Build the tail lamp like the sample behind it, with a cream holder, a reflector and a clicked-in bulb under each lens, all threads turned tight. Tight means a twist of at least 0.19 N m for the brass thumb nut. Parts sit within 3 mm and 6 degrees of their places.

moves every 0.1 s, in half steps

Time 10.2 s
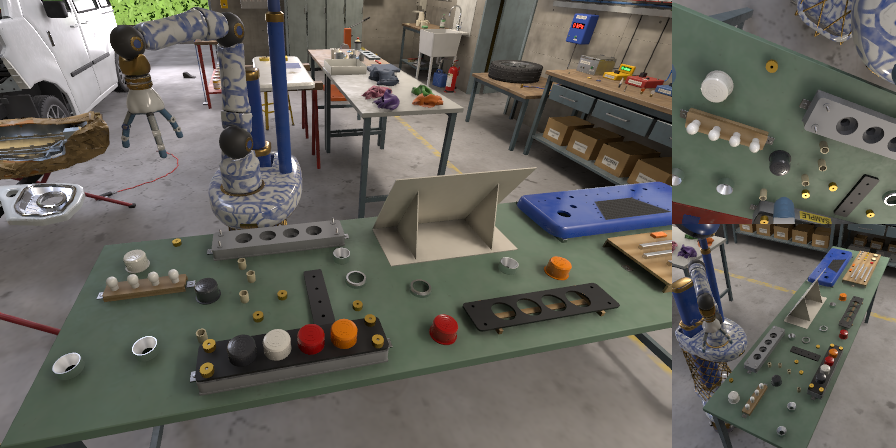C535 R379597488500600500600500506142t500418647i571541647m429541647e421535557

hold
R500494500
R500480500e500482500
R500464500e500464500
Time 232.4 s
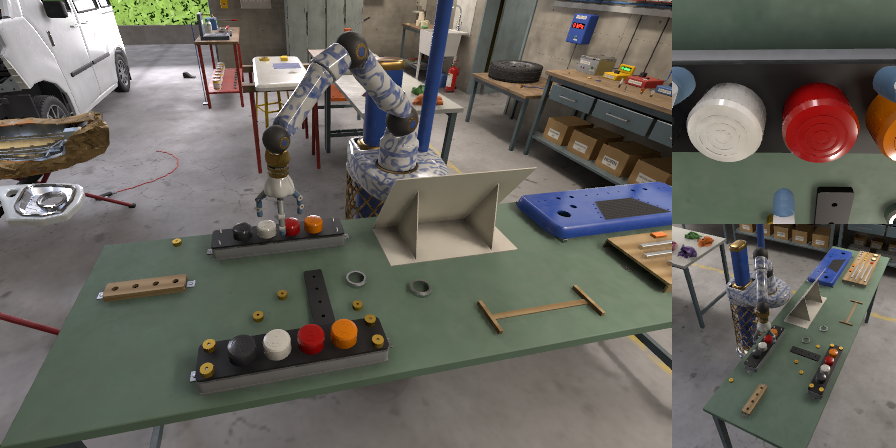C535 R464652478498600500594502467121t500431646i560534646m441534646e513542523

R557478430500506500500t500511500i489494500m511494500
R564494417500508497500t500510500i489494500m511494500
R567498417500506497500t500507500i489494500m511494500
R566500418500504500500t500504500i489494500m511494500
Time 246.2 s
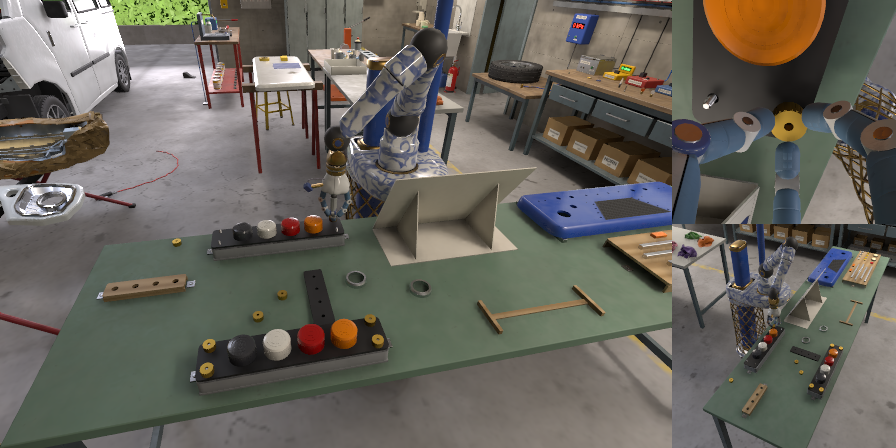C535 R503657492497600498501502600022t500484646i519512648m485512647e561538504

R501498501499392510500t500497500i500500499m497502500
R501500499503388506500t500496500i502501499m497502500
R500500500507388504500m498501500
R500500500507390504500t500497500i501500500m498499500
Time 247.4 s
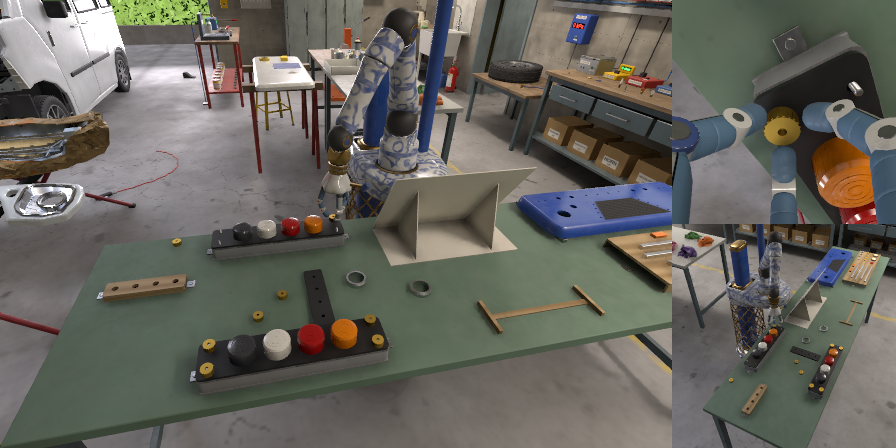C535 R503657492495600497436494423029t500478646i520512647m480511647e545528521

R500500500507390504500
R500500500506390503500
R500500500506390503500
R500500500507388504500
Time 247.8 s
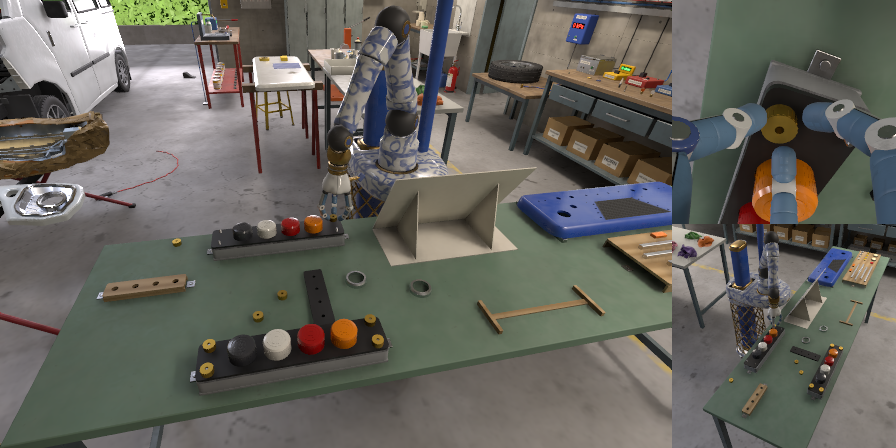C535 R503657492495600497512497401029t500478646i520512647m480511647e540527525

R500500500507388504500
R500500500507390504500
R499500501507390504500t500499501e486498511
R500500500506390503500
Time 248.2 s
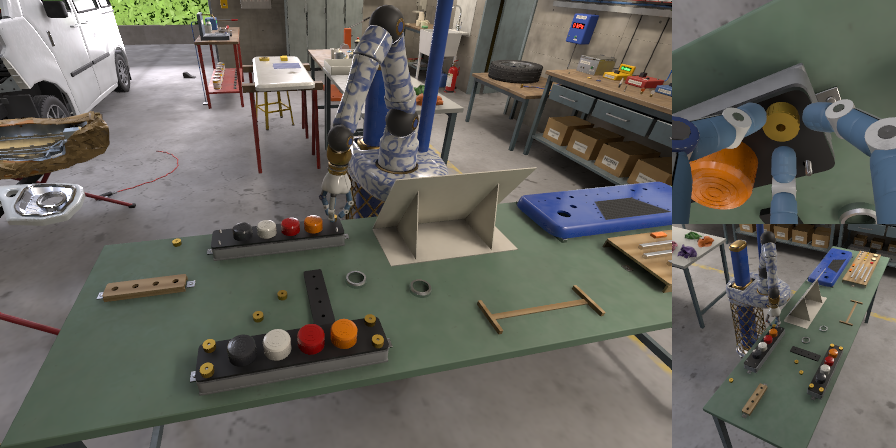C535 R503657492495600497581503441029t500477647i520512647m480511647e537527528

R500500500506388503500
R500500500507390504500
R500500500507390504500
R500500500507390504500
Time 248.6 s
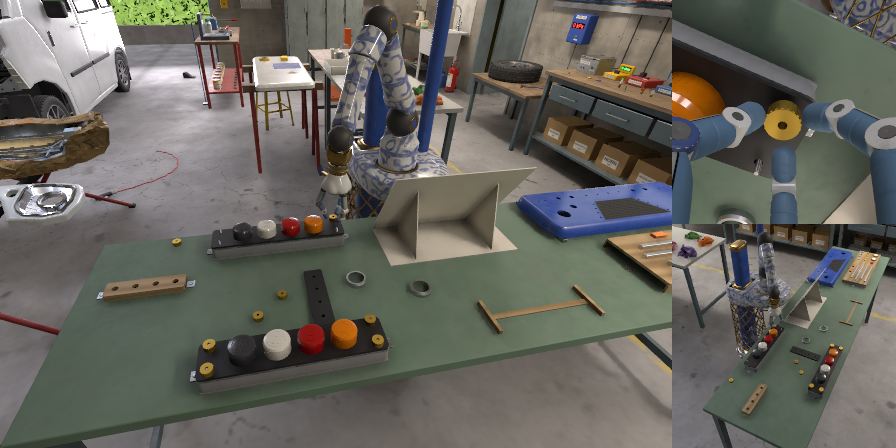C535 R503657492495600497598506519029t500477647i520512647m480511647e532527531

R500502500506388503500
R501506501506396503500t500504500i498498500m503499500
R500508500503434503500t500506500i496497500m505497500
R500506500t500506500i495497500
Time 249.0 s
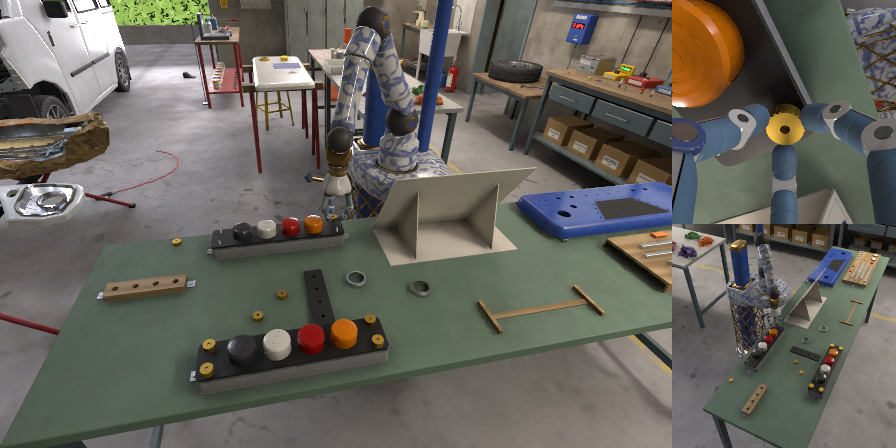C535 R503659492495600496570506571023t500481647i518511647m483510647e528528534

Rt500502500i499500500m505497500
Rt500501499m505497500
Rm505497500
Rt500506498i494496498m504498498
Rt500510496i489493495m507496495
Rt500511496i488492494m509495494
hold
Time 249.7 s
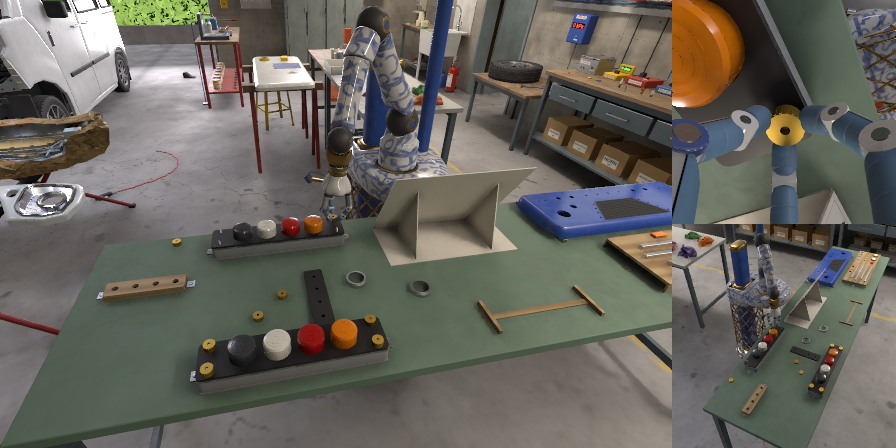C535 R503659492495600496570506571019t500482647i516510647m487508646e528528534

Rm509494495
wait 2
R500500500497546497500t500511495i489492494m510494494
R500500500496594496500
R500500500493614496500i487492494m510493494
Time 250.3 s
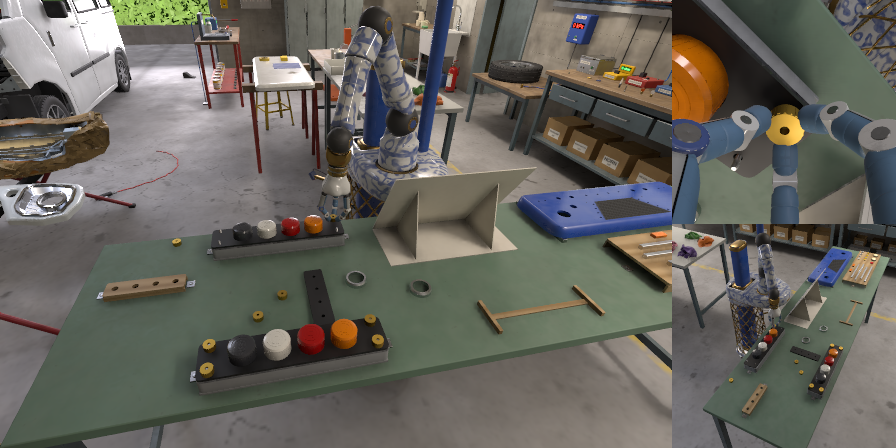C535 R503659492495600497594506534018t500482647i517509647m488508646e529528532

R501500501493616496500t500513494i486492493m511492493
R501500501493618496500m512491493
R503500500494618494500
R504500501494616494500
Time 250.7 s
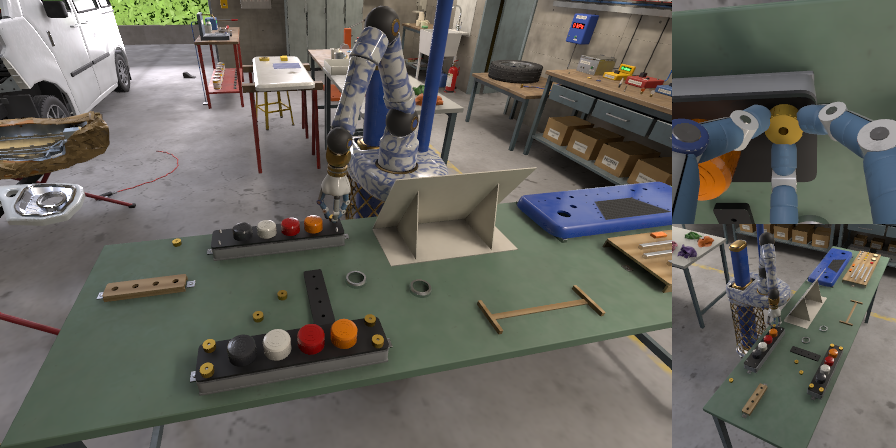C535 R503659492495600496587503451018t500482647i516509646m487507646e534528528

R504500501493616496500
R504500501493616496500
R506500500494618494500
R506500500494616494500e528504478
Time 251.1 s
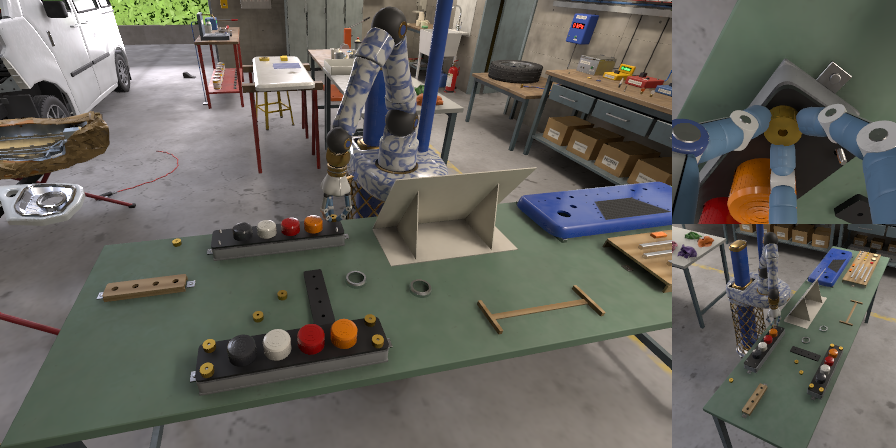C535 R502659492495600497520498402018t500482647i514510646m486507647e538528524

R506500500493616496500i489491494m514492491
R506500500493616496500
R506498497493616496500
R506498497493618496500
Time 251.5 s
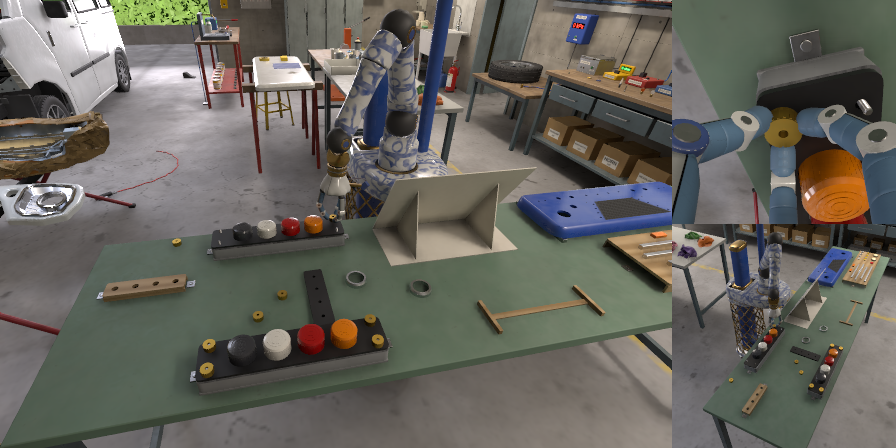C535 R502659492495600497439495421018t500483647i514510646m485508647e544529520

R506498497493618496500
R506498497493616496500
R504498496493616496500
R504498496493616496500
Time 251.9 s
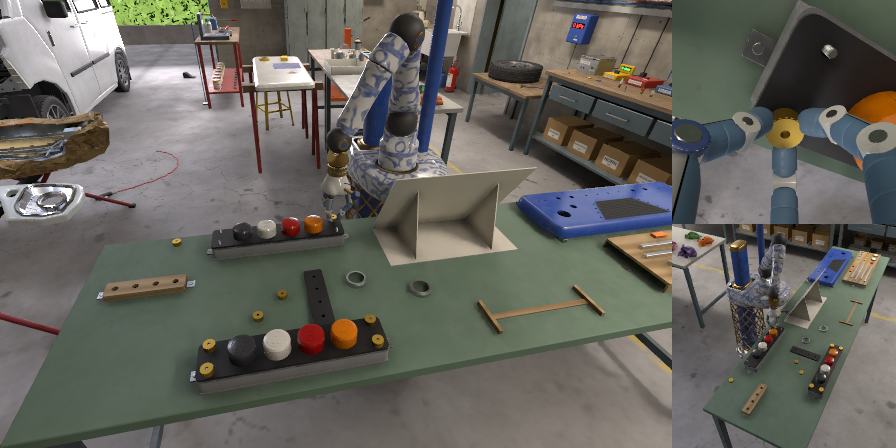C535 R503659492495600497400495495018t500484646i514511647m485509647e549530515

R504498496492616497500t500511495i490488493m515489491
R504498496492616497500
R504498496493616496500
R504498496493616496500e536518468
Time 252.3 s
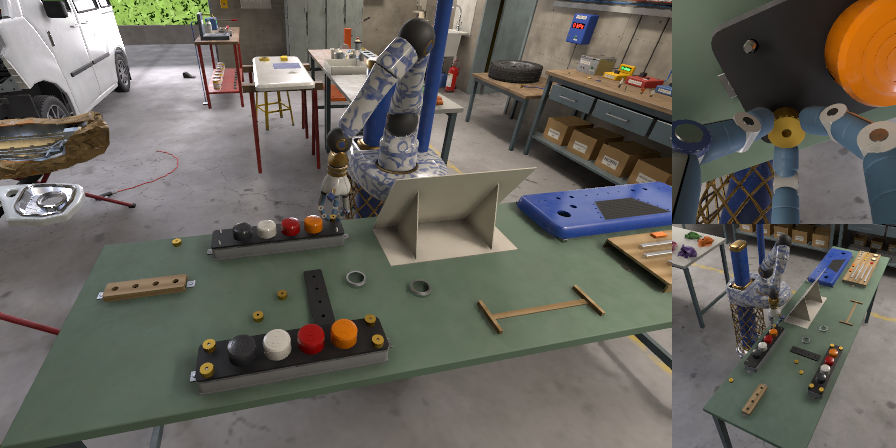C535 R503659492495600497430499572018t500484646i516511647m486510647e555533510

R504498496493616496500t500510496i487488492
R503498497493618496500
R501498496493608496500t500507497i489492494m510490494
R503492497496568499500t500503498i496498498m503497498
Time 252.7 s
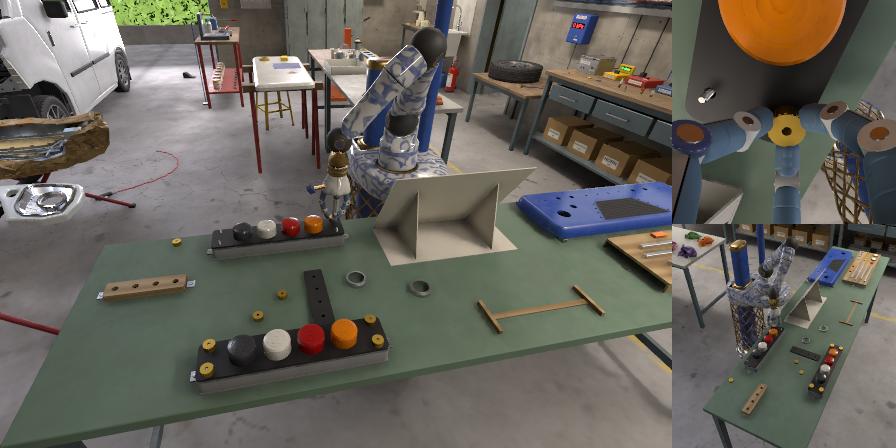C535 R503659492495600497503504600019t500484647i517510647m488510646e561537504

R504488499499518501500t500500499i500501500m499500500
R504490499501460501500t500499500i500501500m498500500
R503494500506414503500t500498500i500500499m498501500
R500498500507392504500t500497500i501500499m497502500
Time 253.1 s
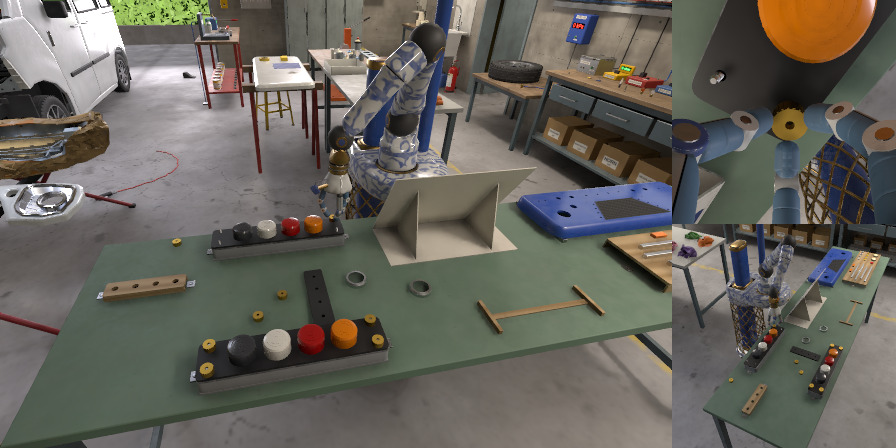C535 R504658492495600497467501594023t500482647i519513648m486511646e561535507

R500500500507388504500t500496500i503500499m496502500
R500500500506388503500
R500500500506388503500t500497500i501500500
R499500501507388504500i499499500m498499500
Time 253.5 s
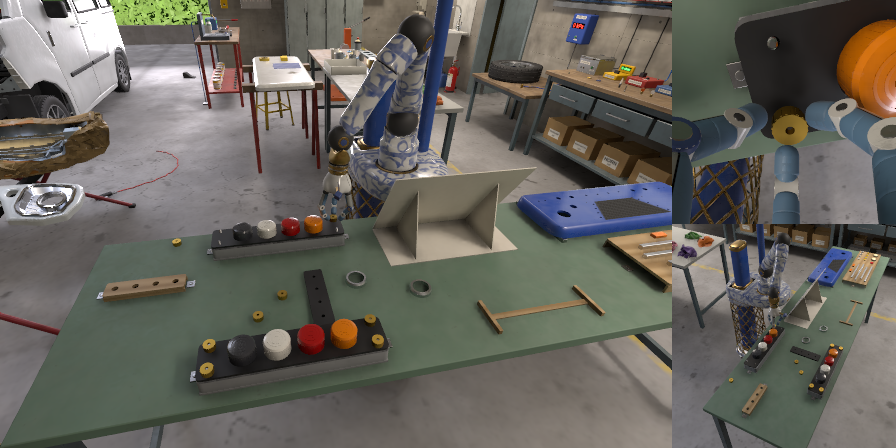C535 R504658492495600496408497539029t500478647i521513647m482513646e554531513

R500500500507390504500
R500500500506390503500
R500498500506390503500
R500500500507390504500
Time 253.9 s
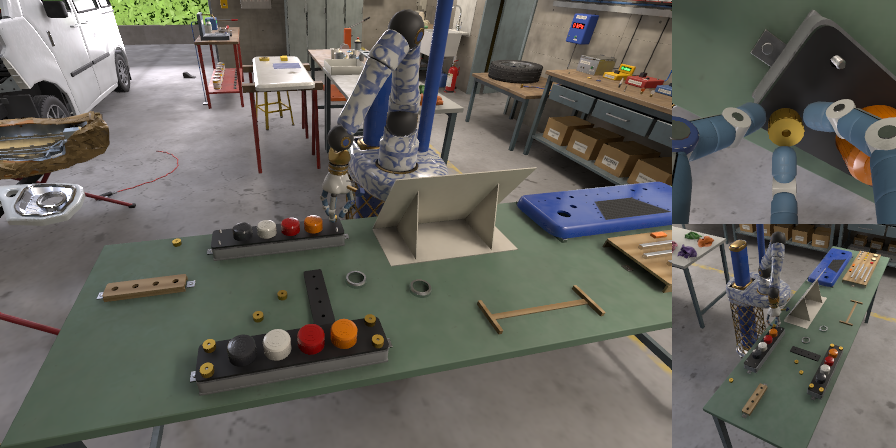C535 R503658492495600496409494460029t500477646i520512647m481511646e548529518

R500500500507390504500
R500500500507390504500i500499500
R500500500506390503500
R500500500506390503500
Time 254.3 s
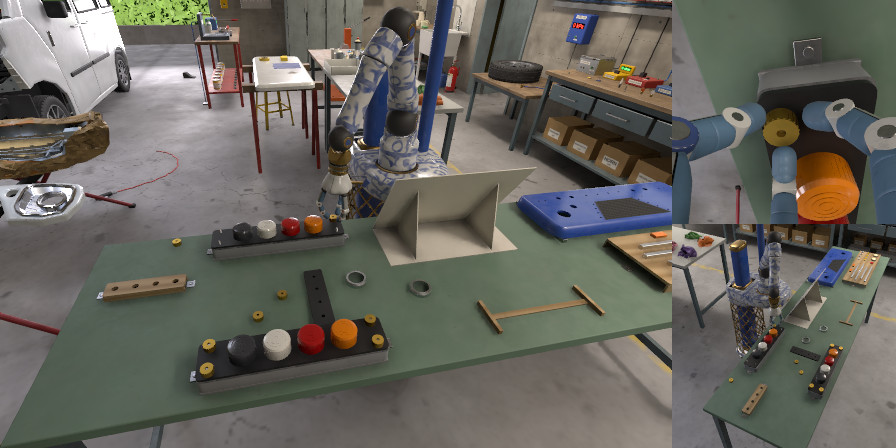C535 R504658492495600497467495406029t500477646i520511647m481512646e544528522

R500500500507390504500
R500500500507390504500
R500500500507390504500e487500513
R499498501507390504500
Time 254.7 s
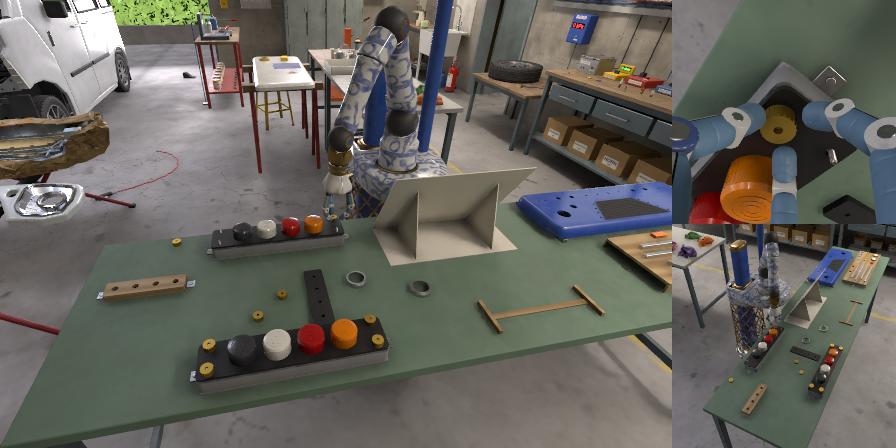C535 R503658492495600497546500411029t500477646i520511647m481512646e540527525

R500498500507388504500
R500500500506390503500
R500500500506390503500
R500500500507390504500
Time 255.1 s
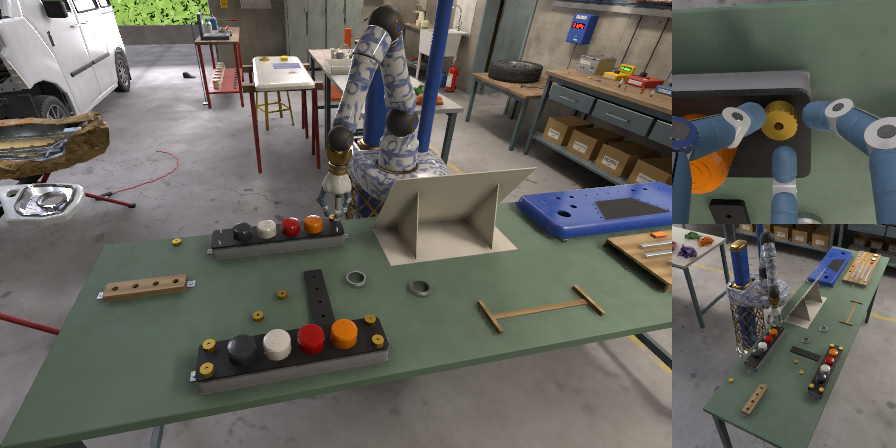C535 R503657492495600497596504473029t500477647i520511647m481512646e536527529

R500500500507390504500
R500500500506390503500
R499500501506390503500
R500504500507390504500
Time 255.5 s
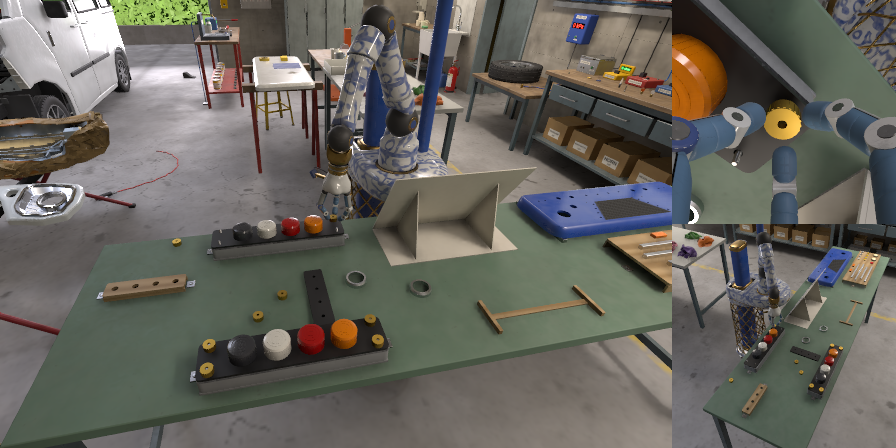C535 R503658492495600497586506551029t500477647i520511647m481512646e531527532

R500508500507396504500t500503500i497498500m502498500
R500508500503434503500t500505500i495497500m504497500e474506514
R500506500500476500500t500505500i495497499e480504511
R500502500t500499500i499500499m504498500
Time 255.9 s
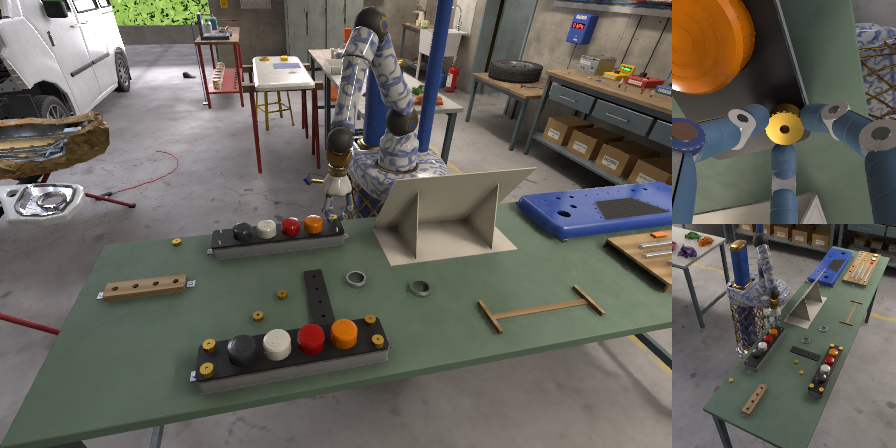C535 R503659492495600496559506581023t500480647i517511647m484509647e527528535

Rt500499500m504498500
Rm504498500
Rm504498500
Rm502499500
Rt500505498i495496498m505497497
Rt500509496i489493495m510494494
Rt500512495i486491493m513492492
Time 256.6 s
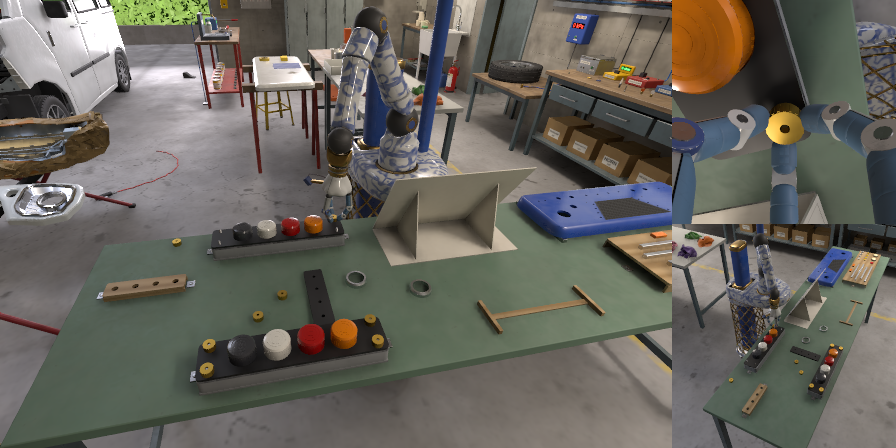C535 R503659492495600497559506580018t500481646i517510646m489507646e526529535

hold
hold
R500500500496548499500
R500500500494596497500
R500498500493618496500
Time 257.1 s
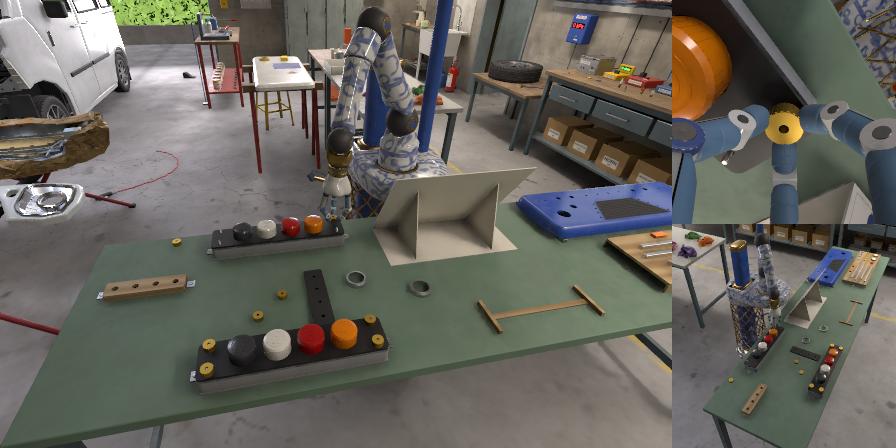C535 R503659492495600496588506547018t500481646i517509646m489507646e528528533

R501498501493618496500
R501498501493618496500i487494494
R503498503494620494500
R503500503494620494500
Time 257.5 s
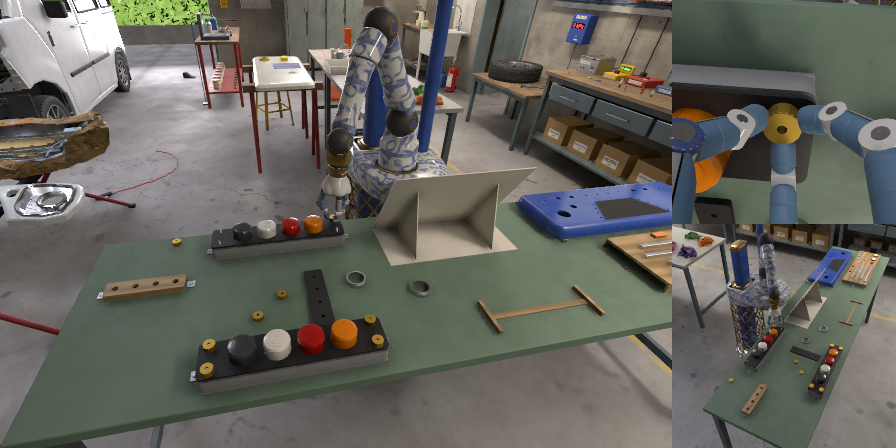C535 R503659492495600496592503462018t500480647i516509646m488506646e533528529

R504500504494620494500
R504498504493618496500
R506498503493618496500i490496495m514493492
R506498503494618494500
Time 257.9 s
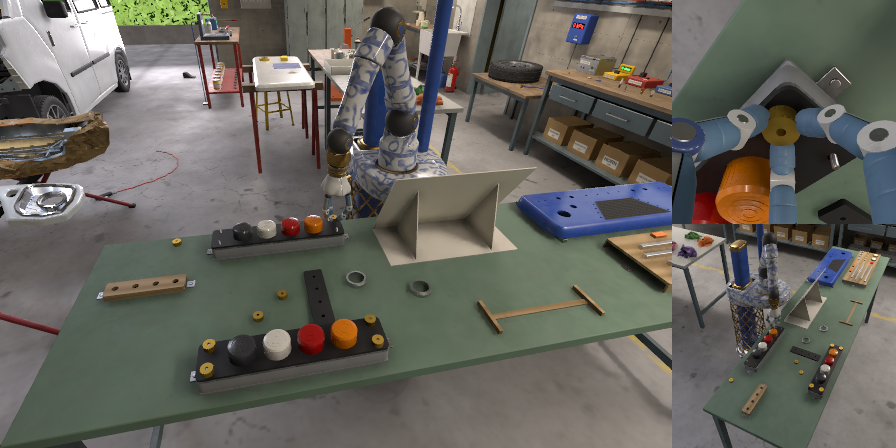C535 R503659492494600496531498405018t500481647i513509645m486507647e537528525

R506498503494618494500
R507498501493618496500i493494496
R507498501493620496500
R508498500494620494500
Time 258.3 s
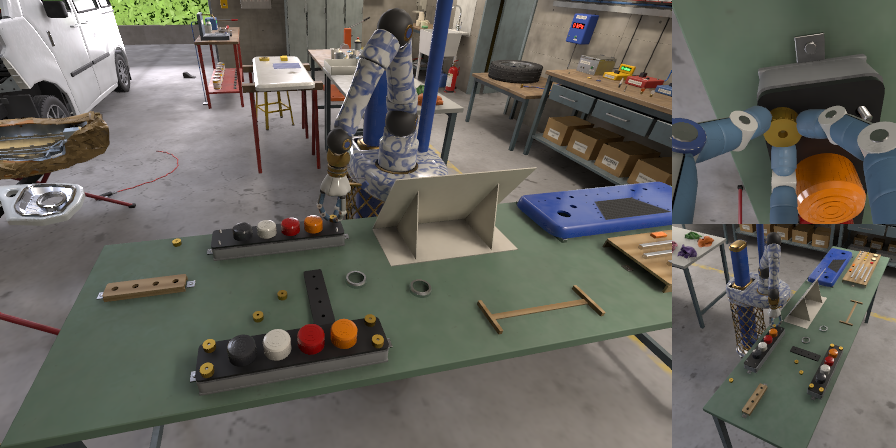C535 R502659492494600497447494416018t500482646i513510646m486509647e542528521

R507498499493618493500
R507498499492618494500
R507498499493618496500
R509498497493618496500t499508496i492492494m515488490
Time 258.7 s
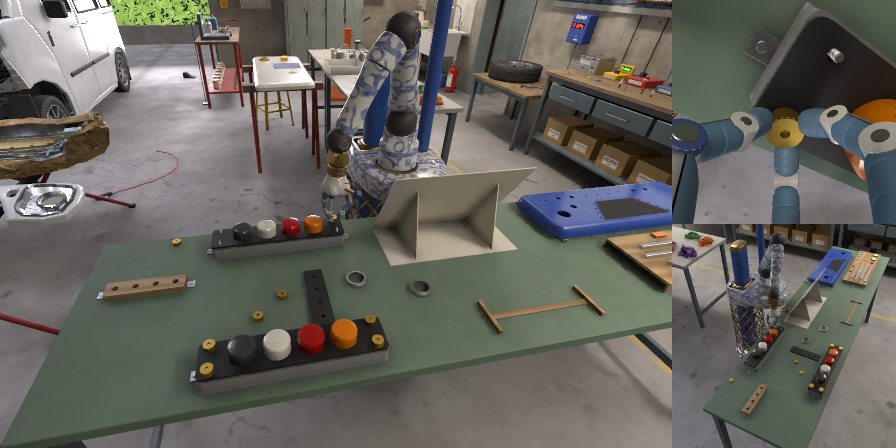C535 R503659492495600497401495487018t500484646i514511646m486510647e547530517

R507498496493618496500e534510472
R506498497493618496500e536512471
R507498496493618496500t499507497i490493494
R507498496493618496500
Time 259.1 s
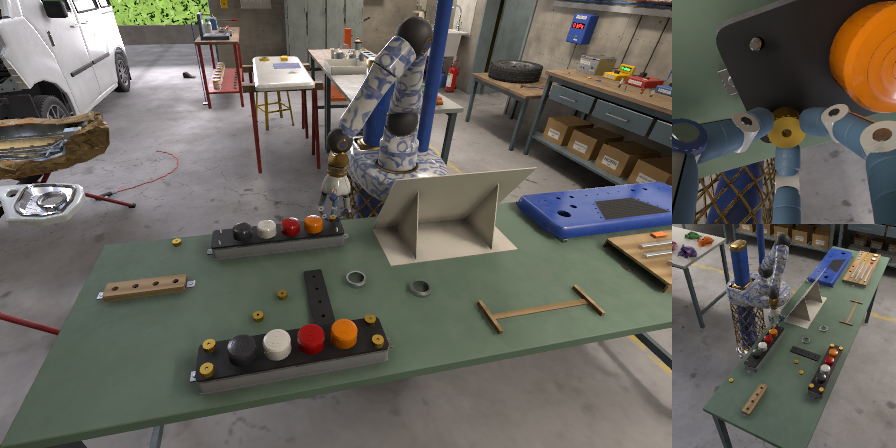C535 R503659493495600497426498567018t500484645i516511646m487511647e553532511

R506498497493618496500
R504498496493618496500
R504498496493610496500t499505498i491495496m510490494
R504492496494570497500t500502499i497499499m503497499
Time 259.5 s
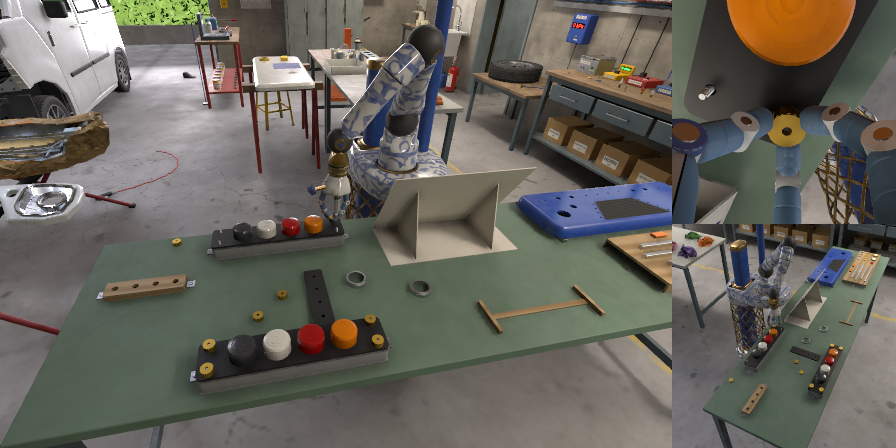C535 R503659492495600497498503600019t500483646i517511647m488511646e560536505

R503486497497520500500t500500499i500501500m499500500
R501488499501458501500t500499500i500500499m498500500
R503496500506412503500t500497500i501500499m498501499
R500500500507392504500t500496501i502501500m497502500
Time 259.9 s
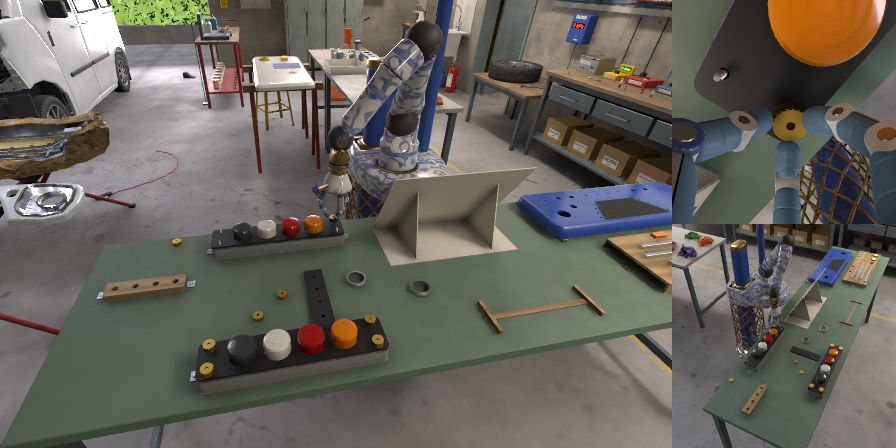C535 R503658492495600496462502592022t500482645i518513646m486512646e559534508

R500500500507388504500i502501500
R500500500507388504500i501500500m497501500
R499500501507390504500t500499500i500499500m497500500
R500500500506390503500
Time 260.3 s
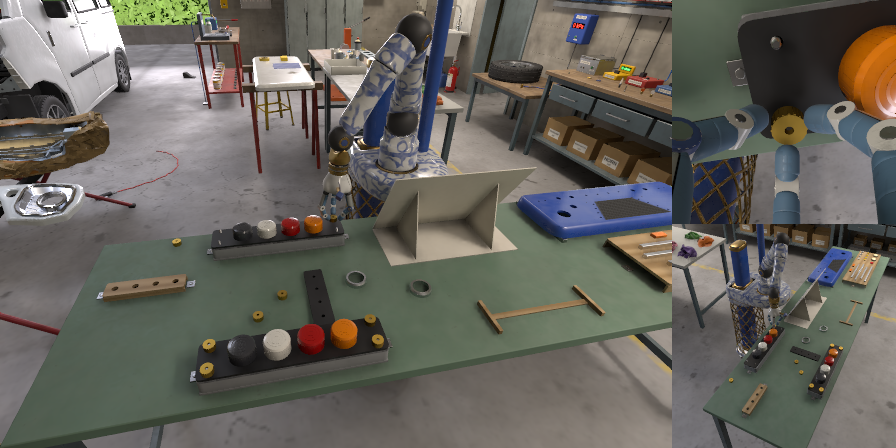C535 R503658492495600497407496535027t500480646i519513646m483513646e553531514

R500500500506390503500t500499500i500499500
R500500500507388504500i500499500m499499500
R500500500507388504500
R500498500506390503500t500499500
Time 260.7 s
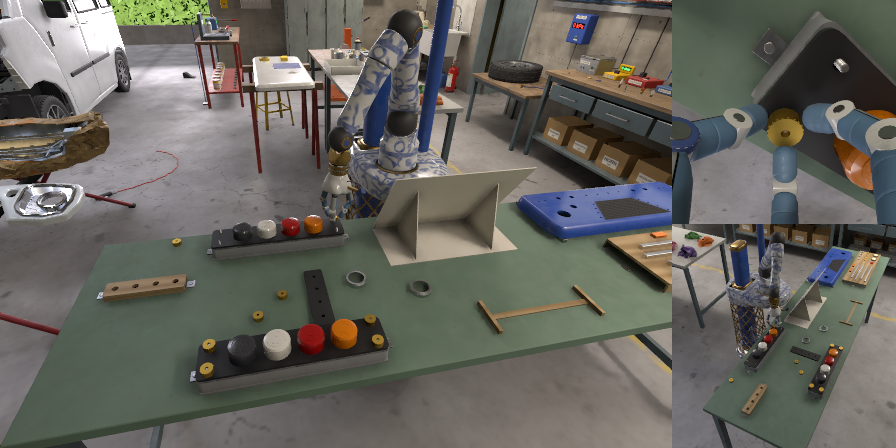C535 R503658492495600497411494455028t500479646i519512646m481512647e547529518

R499498501506390503500
R500500500507390504500
R500500500507388504500
R500500500507390504500
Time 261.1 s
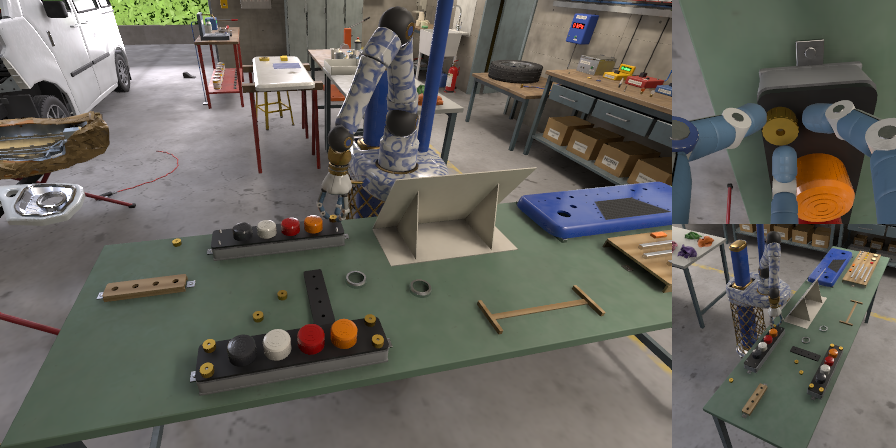C535 R503658492495600497472495404028t500478646i519512646m481512647e543528523

R499500501507390504500
R500500500507390504500i501499500
R500500500506390503500
R500500500506390503500
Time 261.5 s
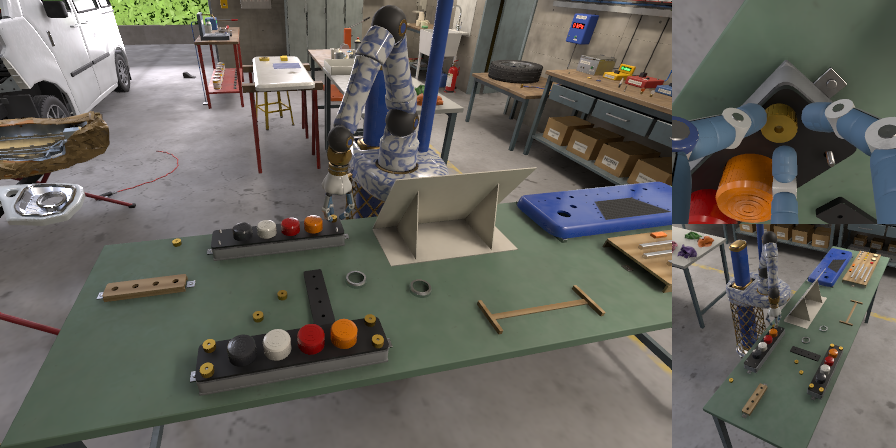C535 R503658492495600496550500413028t500478646i520511646m481512647e538527526

R500500500507390504500
R500500500507388504500
R500500500507390504500
R500500500507390504500
